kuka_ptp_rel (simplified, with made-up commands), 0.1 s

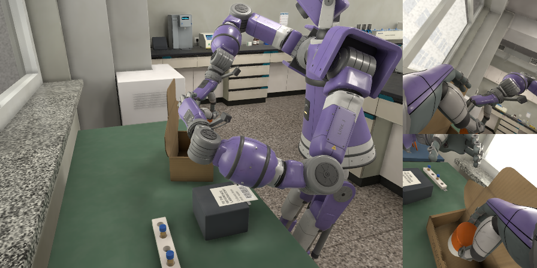R joints 127 30 -127 119 67 -35 66, 408 -3 1096, -5 4 -100, 79 62 -1, 49, tips 16 16 124, 21 81 125, 4 79 125, -12 74 122. L joints 29 36 -5 93 132 -72 -13, 407 144 1189, -36 -92 -16, -77 39 -50, 74, tips 15 -2 125, 21 -91 125, 4 -92 125, -12 -92 122. Torso joints 535. Base. Camera 393 996 1455, 3 -92 -39, -100 -2 -1

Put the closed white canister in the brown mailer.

R: PTP_REL {A1 -0.89, A2 0.36, A3 -0.28, A4 -2.44, A5 9.30, A6 2.61, A7 -13.95}
R: GRIP(33.4)
L: PTP_REL {A1 4.36, A2 0.34, A3 -1.89, A4 -2.30, A5 -1.65, A6 -3.76, A7 -2.36}
L: GRIP(74.2)
